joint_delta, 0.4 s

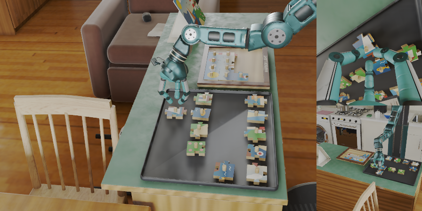R joints 15 36 56 24 -60 140, 620 -104 68, -1 0 -100, -95 -32 1, 23, tips 0 -20 152, 17 10 152, -17 10 153. Torso joints 748. Base. Camera 618 1096 879, 5 -82 -57, -100 0 -7

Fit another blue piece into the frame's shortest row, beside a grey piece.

R491508460506537493499i500500500m500500500 B500500500
